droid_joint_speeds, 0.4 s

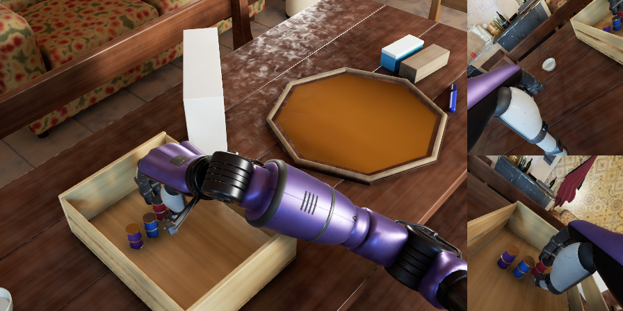R joints 85 27 -44 87 26 -81 40, 1082 -295 819, 31 -2 -95, 95 -6 31, 37, tips 26 50 217, 37 114 220, 7 114 220, -21 114 212, -48 118 191. L joints 94 26 -43 109 49 -116 54, 818 196 901, 0 0 -100, -100 0 0, 168, tips 26 19 216, 37 -182 218, 7 -183 219, -22 -184 213, -49 -181 180. Torso joints 144. Camera 292 199 1790, 54 -51 -67, -72 -69 -5

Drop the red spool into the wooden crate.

[0.15, -0.05, 0.05, -0.06, 0.06, -0.12, -0.07, 0.67, -0.001, -0.024, 0.000, 0.000, 0.025, 0.000, 0.000, 0.024, 0.000, 0.000, 0.025, 0.000, 0.000, 0.027, 0.000, 0.00, 0.00, 0.00, 0.00, 0.00, 0.00, 0.00, 0.00, 0.000, 0.000, 0.000, 0.000, 0.000, 0.000, 0.000, 0.000, 0.000, 0.000, 0.000, 0.000, 0.000, 0.000, 0.000, 0.000]
